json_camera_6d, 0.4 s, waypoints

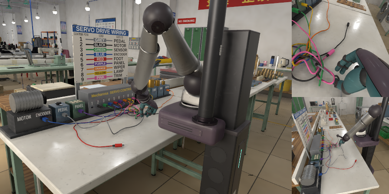R -7 97 1115, -27 82 51, 78 -13 62, 16, tips 15 31 124, 23 62 125, 7 63 125, -10 41 66, -22 39 60. Base. Camera 403, 4 -97 -25
{"arm": {"position": [-0.007, 0.097, 1.115], "rotation": [-0.567, -0.564, 0.600, 0.777, -0.126, 0.617], "gripper": 0.016, "thumb": [0.015, 0.031, 0.124], "index": [0.023, 0.062, 0.125], "middle": [0.007, 0.063, 0.125], "ring": [-0.010, 0.041, 0.066], "little": [-0.022, 0.039, 0.060]}, "base": [0.000, 0.000, 0.000]}

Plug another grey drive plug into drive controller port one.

{"arm": {"position": [0.001, 0.053, 1.096], "rotation": [-0.527, -0.469, 0.708, 0.830, -0.104, 0.549], "gripper": 0.017, "thumb": [0.015, 0.030, 0.124], "index": [0.023, 0.062, 0.125], "middle": [0.006, 0.063, 0.125], "ring": [-0.010, 0.041, 0.065], "little": [-0.021, 0.039, 0.060]}, "base": [0.000, 0.000, 0.000]}
